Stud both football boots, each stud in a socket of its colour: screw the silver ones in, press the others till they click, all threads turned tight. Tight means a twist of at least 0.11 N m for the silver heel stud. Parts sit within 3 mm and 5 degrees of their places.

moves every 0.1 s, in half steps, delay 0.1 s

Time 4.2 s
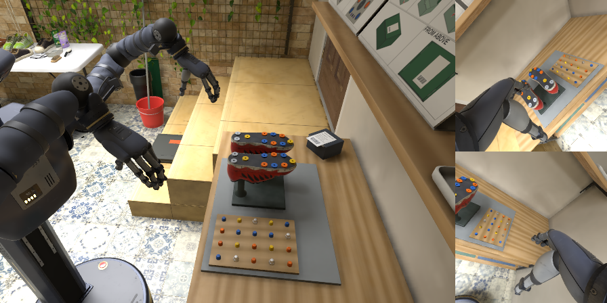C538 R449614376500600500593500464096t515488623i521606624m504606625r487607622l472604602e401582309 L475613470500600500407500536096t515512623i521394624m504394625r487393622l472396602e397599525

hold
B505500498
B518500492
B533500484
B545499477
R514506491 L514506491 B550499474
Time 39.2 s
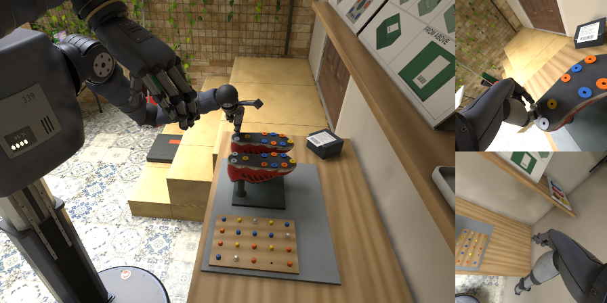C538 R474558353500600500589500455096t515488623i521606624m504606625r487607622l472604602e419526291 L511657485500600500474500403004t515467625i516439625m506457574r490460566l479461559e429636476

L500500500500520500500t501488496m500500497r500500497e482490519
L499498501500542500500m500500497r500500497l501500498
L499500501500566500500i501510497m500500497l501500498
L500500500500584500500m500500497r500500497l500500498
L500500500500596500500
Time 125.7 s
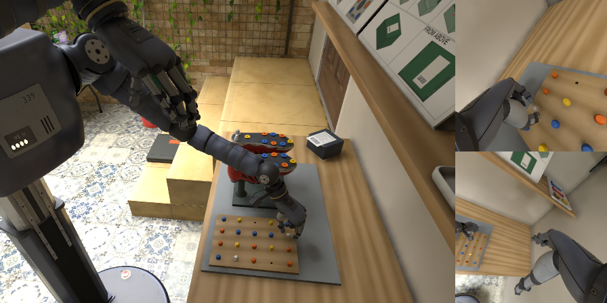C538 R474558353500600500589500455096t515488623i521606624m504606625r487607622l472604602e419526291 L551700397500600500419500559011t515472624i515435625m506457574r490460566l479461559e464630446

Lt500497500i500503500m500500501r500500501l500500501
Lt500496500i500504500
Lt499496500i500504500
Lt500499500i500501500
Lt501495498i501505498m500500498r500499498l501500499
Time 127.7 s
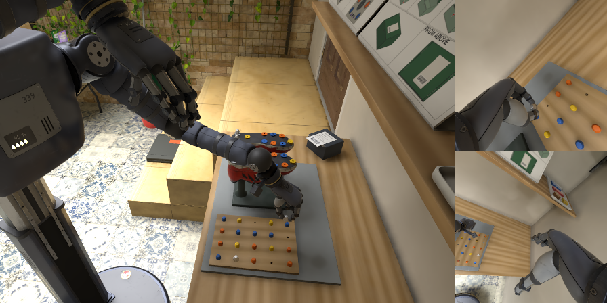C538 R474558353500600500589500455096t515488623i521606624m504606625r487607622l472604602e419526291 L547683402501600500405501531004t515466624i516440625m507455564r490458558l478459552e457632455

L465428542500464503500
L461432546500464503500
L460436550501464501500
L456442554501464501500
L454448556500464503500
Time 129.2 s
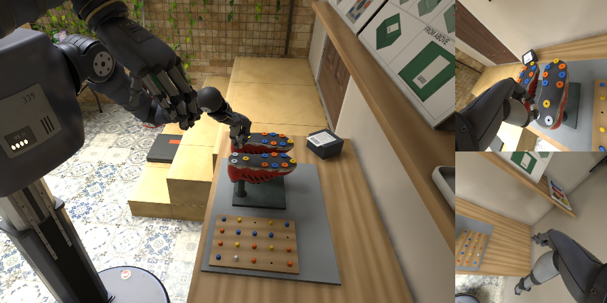C538 R474558353500600500589500455096t515488623i521606624m504606625r487607622l472604602e419526291 L510646449501600499423500436004t515466624i516440625m507455564r490458558l478459552e432634477

L493514510501492501500
L499506501
hold
hold
L500500500
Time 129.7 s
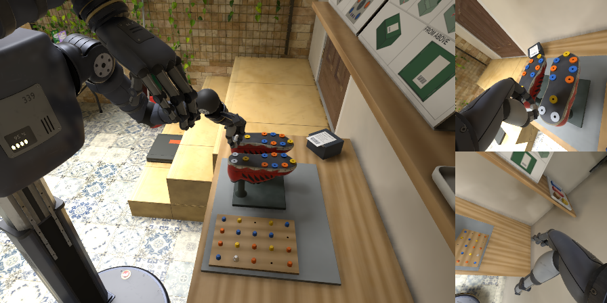C538 R474558353500600500589500455096t515488623i521606624m504606625r487607622l472604602e419526291 L507649452500600500428500430004t515466624i516440625m507455564r490458558l478459552e429635477

hold
hold
hold
L501516499
L500532497
L499532499e486502503
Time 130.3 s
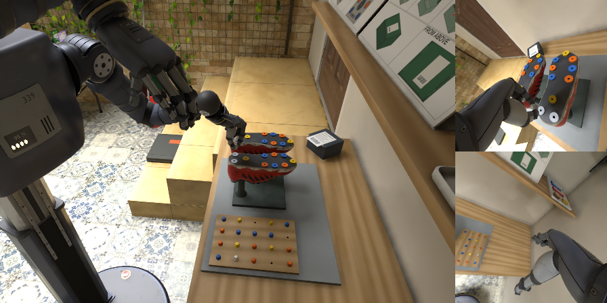C538 R474558353500600500589500455096t515488623i521606624m504606625r487607622l472604602e419526291 L508652452500600500428500431004t515466624i516440625m507455564r490458558l478459552e428635477

L499522499
L500516500
L500512500
L500506500
hold
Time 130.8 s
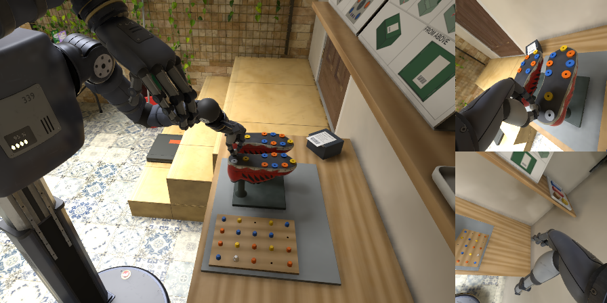C538 R474558353500600500589500455096t515488623i521606624m504606625r487607622l472604602e419526291 L507657452500600500428500431004t515467624i516440625m507455564r490458558l478459552e426636477

hold
L500504500500526500500t501491498i501508498r500499500
L500504500500556500500t501489497i501510497m500500499r500499499
L499504501500580500500i502511497l500500499
L499504501500594500500m500500499r500499499
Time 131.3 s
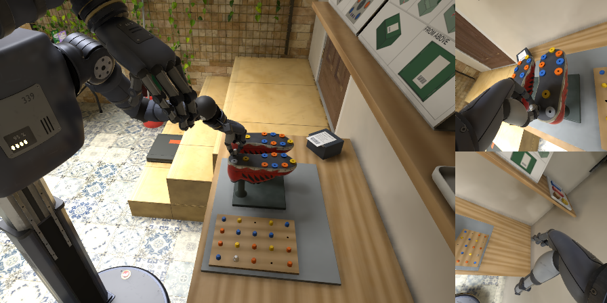C538 R474558352500600500589500455096t515488623i521606624m504606625r487607622l472604602e419526291 L507657452500600500412500453004t515466624i516440625m507455564r490458557l478459552e422633482

L500504500500602500500r500499499
L500504500500602500500
L500504500500598500500
L499504499499596501500
L500504500499592501500
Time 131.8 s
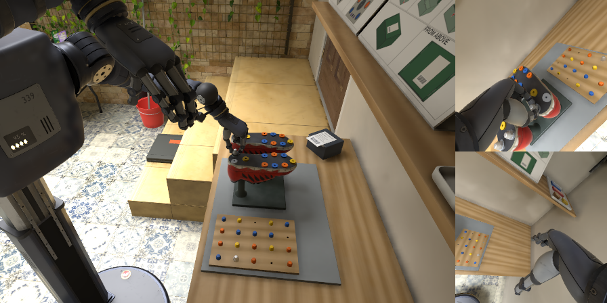C538 R474558353500600500589500455096t515488623i521606624m504606625r487607622l472604602e419526291 L507657452500600501409500542004t515466624i516440625m507455563r490457556l478459551e416612502

L500504500500590500500e543450519
L497504500500592500500
L499504499499598501500
L500504500499598501500
L500502500499594501500
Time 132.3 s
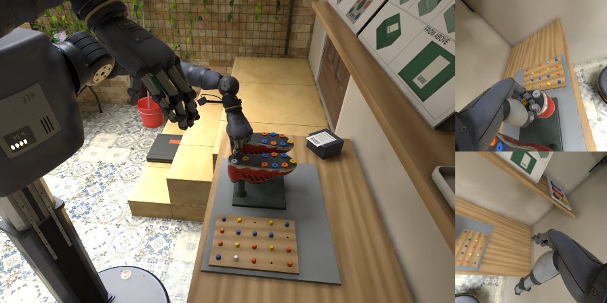C538 R474558353500600500589500455096t515488623i521606624m504606625r487607622l472604602e419526291 L507657452500600501474499597004t515466624i516441625m507455563r490457556l478459551e431598507

L499502499499588501500
L499502501499584501500
L499502501500580500500e554536458
L499502501500576500500
L497502500500570500500
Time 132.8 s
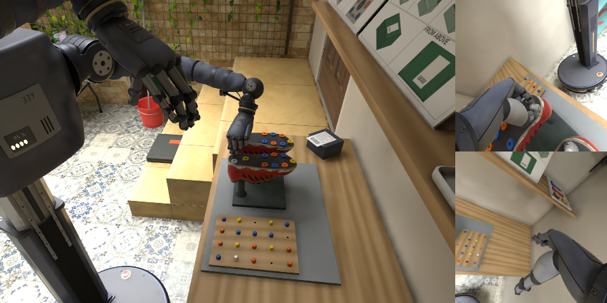C538 R474558352500600500589500455096t515488623i521606624m504606625r487607622l472604602e419526291 L507657452501600500550500587004t516466624i516441625m507455563r490457556l478459551e449597499

L499500499500552500500
L499494499501526501500
L497492500
hold
hold
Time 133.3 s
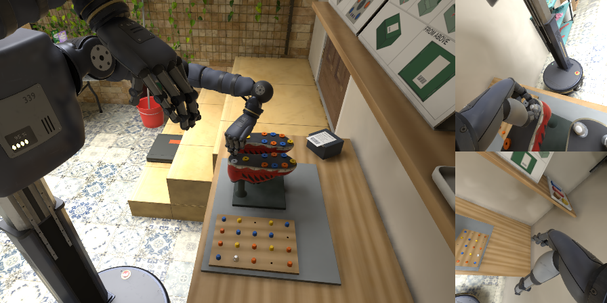C538 R474559353500600500589500455096t515488623i521606624m504606625r487607622l472604602e419526291 L507656452500600500574500568004t516467625i516440626m507455563r490457556l478459551e456601493

L500498500500496500500t501491497i501508497
L500502500500492500500t500497499i500503499
L500502500500490500500t500501500i500499500
L500500500500484500500t500502500i500498500
L500502500500464500500t500503500i500497500
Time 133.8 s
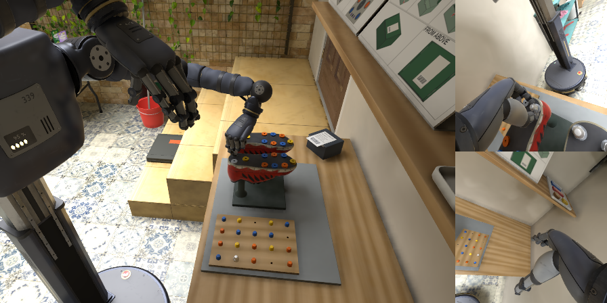C538 R474558353500600500589500455096t515488623i521606624m504606625r487607622l472604602e419526291 L507657452500600500569500572006t515468625i516439626m507455563r490457556l478459551e455601493

L500502500500446500500t501504500i500496500
L499500499499432499500t500504500m500502503r500502503l500500503
L497498500499424499500t500502500m500501504r500501503l500501503
L497498500500418500500i499499500m500502507r500502506l501502506
L499500499500414500500m500500505r500500504
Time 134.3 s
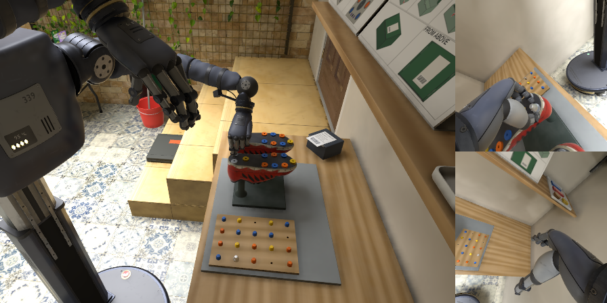C538 R474558353500600500589500455096t515488623i521606624m504606625r487607622l472604602e419526291 L507657452500600500517500598012t515472624i516435626m507457567r490458559l478459554e445595502

L500502500500410500500r500500504l500500503
L500502500500406500500m500500502r500500502l500500502
L500500500499404499500m499500502r500500502e424532504
L497498500499406499500m499500502e422574480
L499500499500404500500m500500502r500501501l501500501e436592463
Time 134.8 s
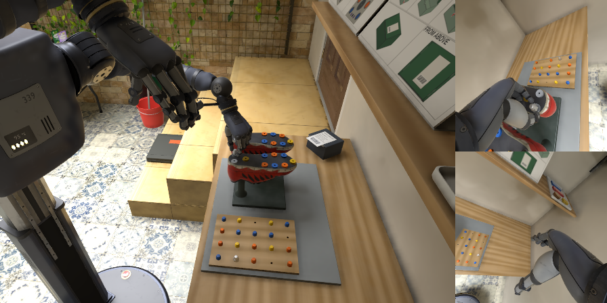C538 R474558353500600500589500455096t515488623i521606624m504606625r487607622l472604602e419526291 L507657452500600500436500577012t515472624i515434626m506457572r490459565l478461559e425599507

L501500499501400501500m500499502r500501501
L501500499500400500500e476580447
L501502499500400500500
L501502499501398501500
L501500499501398501500
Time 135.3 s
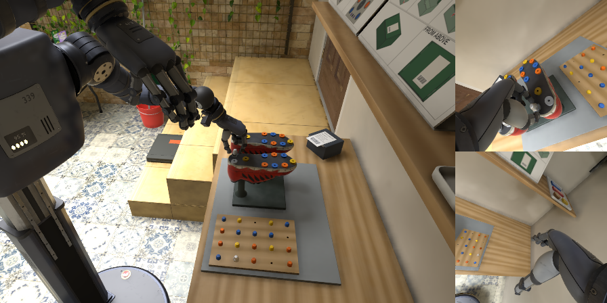C538 R474558353500600500589500455096t515488623i521606624m504606625r487607622l472604602e419526291 L507657452500600499400500495012t515472624i515434626m506456574r490460566l479461560e414622494

L500500497501402501500t500495500i501506500
L500502497501418501500
L500502497501438501500t499495500i500506500
L499502499503466503500t499495500i500506500
Lt500498499i500503499
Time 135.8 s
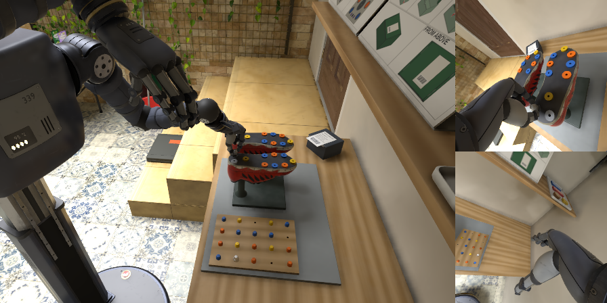C538 R474558352500600500589500455096t515488623i521606624m504606625r487607622l472604602e419526291 L507657452501600499431501428005t515468625i515439626m506456574r490460566l479461560e424638475

L499500499500498503500t501495498i501507497m500500499r500500499l500500499
Lt502490497i502511496m500500497r500500497l500500497
L499500499t501489497i502512496
L499500499500502500500i502512496m500500497r500500497l501500497
L499500499500506500500m500500497r500500497
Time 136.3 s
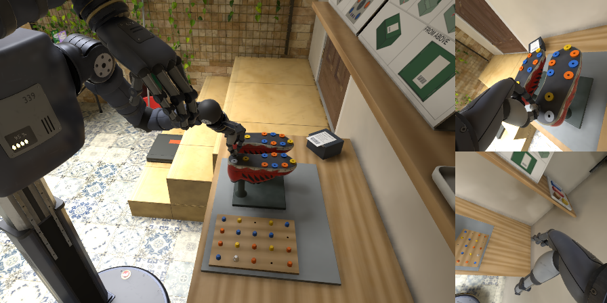C538 R474558353500600500589500455096t515488623i521606624m504606625r487607622l472604602e419526291 L507657452500600500432500426003t515467624i516440625m506456572r490460563l479461557e426638473

L497500500500514500500m500500497l501499498
L499500501500536500500m500500497r500500497l500499498
L499500501500558500500
L497500500500580500500m500500497r500499497l500500498e455448576
L497500500500596500500
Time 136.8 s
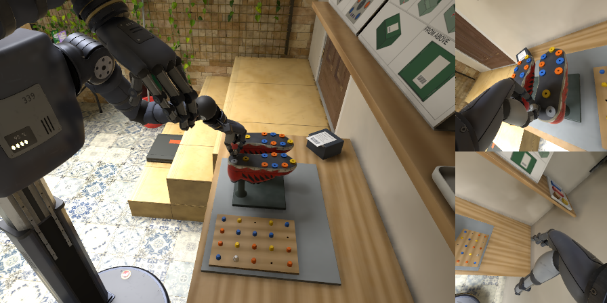C538 R474558352500600500589500455096t515488623i521606624m504606625r487607622l472604602e419526291 L507657452500600500412500453004t516466624i516440625m506456567r490460559l479460554e421635480

L497500500500602500500m500500497l500499498
L497500500499602499500
L497500500497600500500m500499498r499499499
L497500500499598501500e524416553
L500500500500596500500
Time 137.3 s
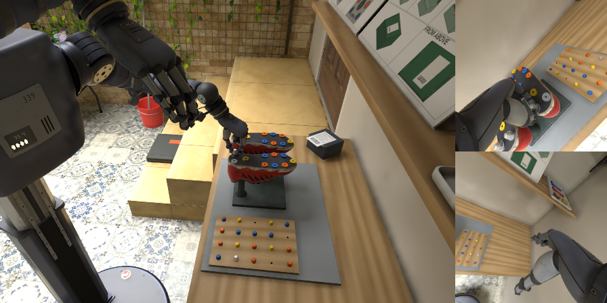C538 R474558353500600500589500455096t515488623i521606624m504606625r487607622l472604602e419526291 L507657452500600500410499544004t515466624i516440626m506455564r490458557l478459551e416613501

L500500500499594499500m500500499r500498499
L499500501497596500500e561468506
L499500501499600501500
L499500499500600500500
L499500499500596500500
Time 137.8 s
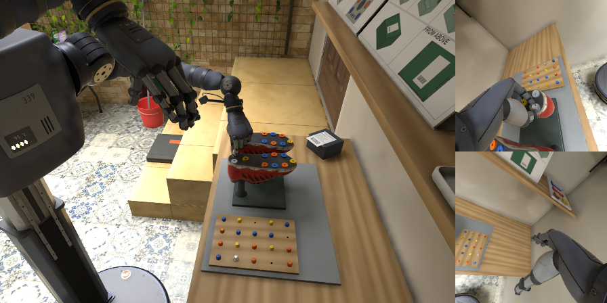C538 R474558353500600500589500455096t515488623i521606624m504606625r487607622l472604602e419526291 L507657452500600500480500598004t515466624i516440626m507455563r490457556l478459551e431600506

L499500501500592500500
L499500501500588500500e569516461
L499500501500582500500t501493498i501508498
L500500500500574500500t500499500i500502500
L500500500500558500500t500501500i500499500
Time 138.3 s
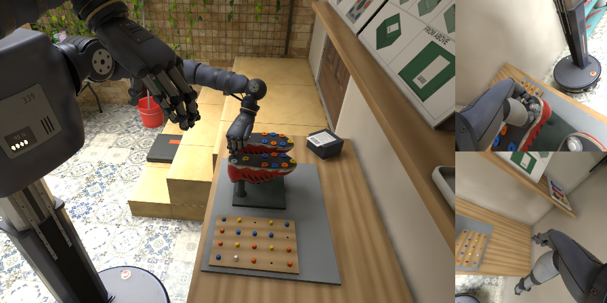C538 R474558352500600500589500455096t515488623i521606624m504606625r487607622l472604602e419526291 L507657452500600500558500581004t515467624i515440626m507455563r490457556l478459551e451599497

Lt500503500i500498499
L499500499500494500500t500504500i500497499
L497500500500462500500t500504500i500497500
L499498501500438500500i500497500m500500502r500501502l500501502
L499498501500424500500m500503504r500502505l500501504
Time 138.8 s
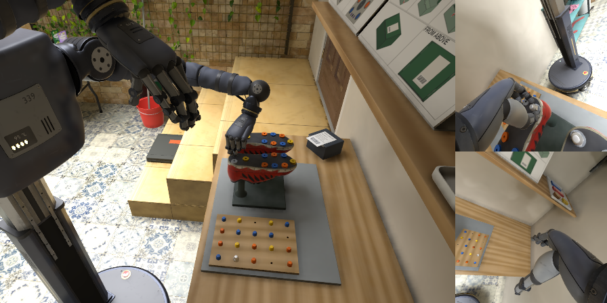C538 R474558353500600500589500455096t515488623i521606624m504606625r487607622l472604602e419526291 L507657452500600500558500581011t515471624i515436625m507455563r490457556l478459551e453601495

L500500500500416500500m500500505r500501503l500501503e438478541
L500500497500412500500m500502505r500502506l501501505
L499500499500408500500m500500507r500501505
L499500501500406500500r500501505l501501504
L499500501501404499500r500500502l500500502
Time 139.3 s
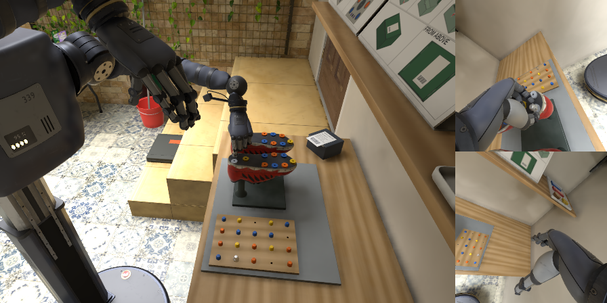C538 R474558353500600500589500455096t515488623i521606624m504606625r487607622l472604602e419526291 L507657452499600500480500598011t515472624i516434625m507457571r490460564l479461558e436597505

L499500499500402500500m500499502r500500501e421548496
L499500499499402499500r500500501e423590467
L501500499500400500500e440596453
L501500499500398500500
L501500499500398500500
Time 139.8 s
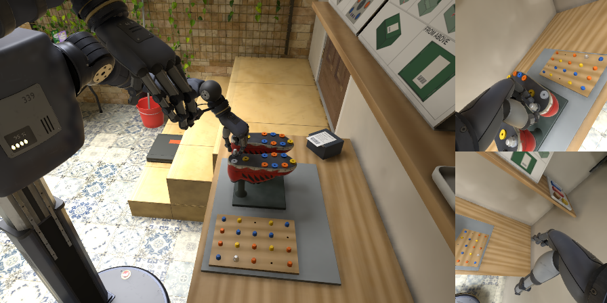C538 R474558353500600500589500455096t515488623i521606624m504606625r487607622l472604602e419526291 L507657452500600500410500543012t515472624i516434625m507456574r490460566l478461560e416613501

L501500499501396501500
L501500499501396501500e525582416
L501502499501396501500
L500502497501404501500t500495500i500504500
L499500496501420501500
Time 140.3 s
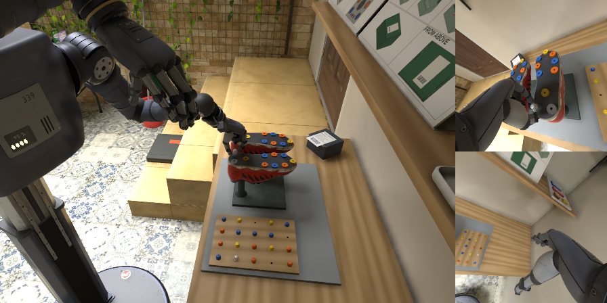C538 R474558353500600500589500455096t515488623i521606624m504606625r487607622l472604602e419526291 L507657452501600499413500450012t515472624i516434625m507456574r490460566l478461560e418634481

L499500496503444503500t500495500i500504500
L500502497503474503500t500495500i500504500
L500502500t500501500i500504500
Lt500498499i500503499
L499502501499500501500t501493498i501506498m500500498r500500498l501500498
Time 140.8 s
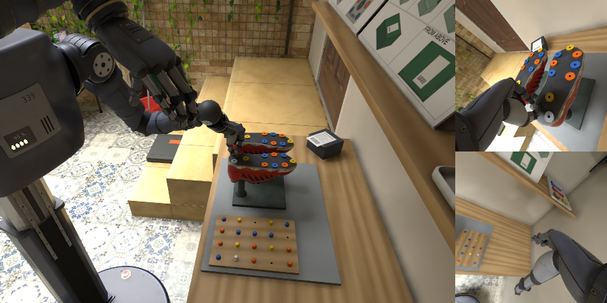C538 R474558353500600500589500455096t515488623i521606624m504606625r487607622l472604602e419526291 L507657452501600500435501424005t515468625i515439626m507456574r490460566l478461560e425640469

Lt501488496i502509496m500500497r500500497
L499500499m500500497r500500497l501500497
L499500499500502500500t501488497i502510497m500500497r500500497
L500500500500506500500t500489497i501510497m500500497r500500497l501500498
L500500500500520500500m500500497r500500497l500500498
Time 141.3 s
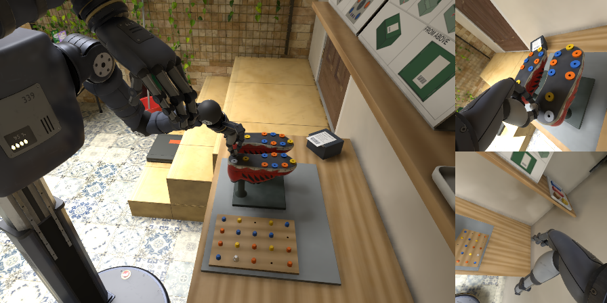C538 R474558353500600500589500455096t515488623i521606624m504606625r487607622l472604602e419526291 L507657452500600500434500425003t515465624i516439625m507456570r490460562l479461556e425640469

L500500500500542500500m500500497r500500497l500500498e475478546
L500500500500566500500
L499500501500586500500t501490497m500500497r500499497l500499498
L499500501500598500500
L500500500500604500500m500500497l500499498
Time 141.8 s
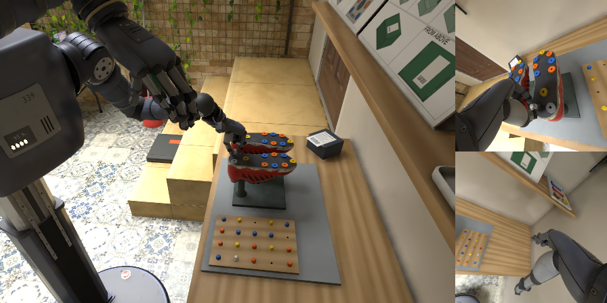C538 R474558353500600500589500455096t515488623i521606624m504606625r487607622l472604602e419526291 L507657452500600500404500472003t515465624i516439625m507456566r490459558l479460553e418633483

L500500500500604500500
L499502499499604499500i502511497m500499498r500499499l500499499
L499500499497602500500e526416556
L500500500499598501500
L500502500500596500500r499499499
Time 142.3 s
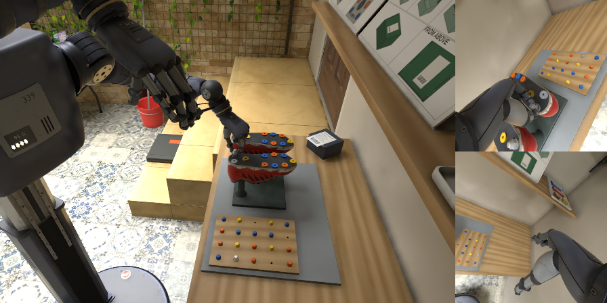C538 R474558353500600500589500455096t515488623i521606624m504606625r487607622l472604602e419526291 L507657452500600501423499563004t515465624i516439625m507455563r490458556l478459551e418610503

L499502499499598499500e567470503
L499500499499602501500
L499500499499604501500
L499500499499602501500
L499500499500598500500
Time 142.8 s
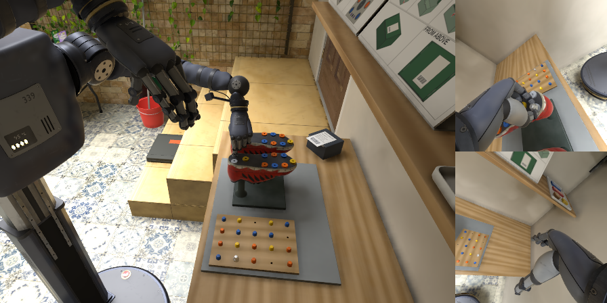C538 R474558353500600500589500455096t515488623i521606624m504606625r487607622l472604602e419526291 L507657452500600500506500600004t515466624i516440625m507455563r490458556l478458551e437599504

L497500500500592500500t502491497i501508497r500499500
L497500500500580500500t500497499i500503499
L499500499500566500500t500501500i500499500r500501500
L499500501500538500500t500502500i500498500r500501500
L499500501500506500500t500503500i500497500
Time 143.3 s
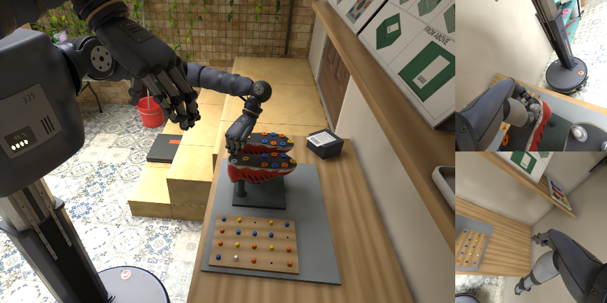C538 R474558353500600500589500455096t515488623i521606624m504606625r487607622l472604602e419526291 L507657452500600500571500570006t515468624i516439625m507455563r490458556l478458551e455601494

L499500499500472500500t500503500i500497500
L499500499500444500500
L499500501500424500500t500502500m500501505r500500503l500501501
L500498500500416500500m500502507r500501504l501502505e438476543
L500498500500412500500m500503505r500501507l500501504
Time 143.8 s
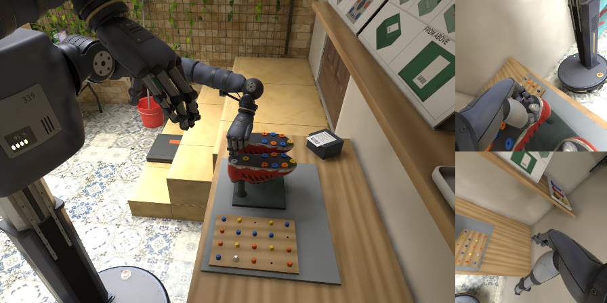C538 R474558353500600500589500455096t515488623i521606624m504606625r487607622l472604602e419526291 L507657452500600500535500594011t515471624i516435625m507456566r490458558l478459552e449598499

L499500499500408500500i499499500m499502504
L499500499500406500500m499501503r500501504l500500502
L500500500501406499500r500500502
L500500500501406499500m500499502r500500502e424534501
L499500499499404499500l500500502e423576476
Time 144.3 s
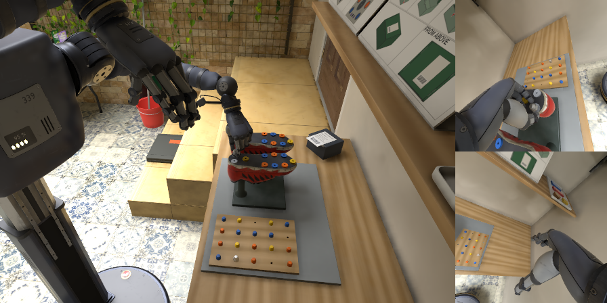C538 R474558353500600500589500455096t515488623i521606624m504606625r487607622l472604602e419526291 L507657452500600501451499587011t515472624i515434625m506458571r490460565l478460557e429599507

L499500499499400499500m500499502e431596456
L500500500500398500500
L501500499500396500500l501500501e478584440
L501500499500394500500m500499501
L501500499501394501500
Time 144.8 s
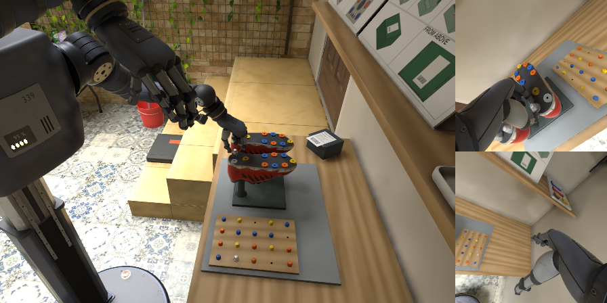C538 R474558353500600500589500455096t515488623i521606624m504606625r487607622l472604602e419526291 L507657452501600499401501511011t515472624i515434625m506457573r490460566l478460559e414620496

L501500499501396501500l500501501
L500502497501398501500t500496500i500504500
L500502497501412501500i500505500
L500500497500432503500t501496500i501505500
L500500497501460504500t501501500i501505500
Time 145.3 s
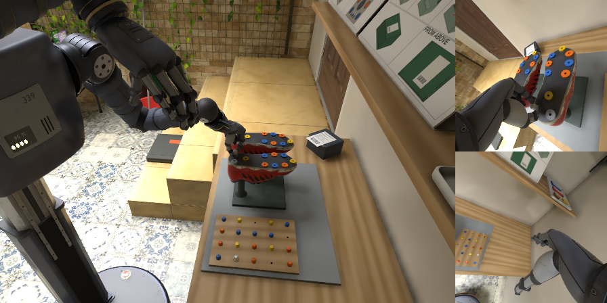C538 R474558353500600500589500455096t515488623i521606624m504606625r487607622l472604602e419526291 L507657452502600499430501429007t515469624i515437625m506457574r490460566l478461560e422639473

Lt500501500i500505500
Lt500498499i500503499
L499502499t500493498i501506497m500500499r500500499l501499498
L497502497500502500500t501489497i502510496m500500497r500500497
L499500499500506500500t501489497l501500497
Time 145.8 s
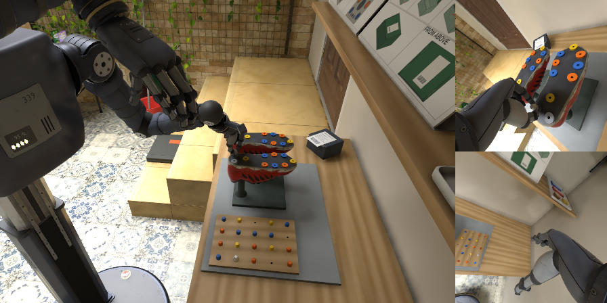C538 R474558353500600500589500455096t515488623i521606624m504606625r487607622l472604602e419526291 L507657452500600500439500421004t515467624i516440625m506456574r490460565l479461559e427641468

L499500499500512500500t501491498m500500497r500500497l501500497
L499500499500532500500i501511497m500500497r500500497e479484536
L500500500500556500500m500500497r500500497l500500498
L500500500500580500500m500500497r500500497l500500498
L497502500500598500500
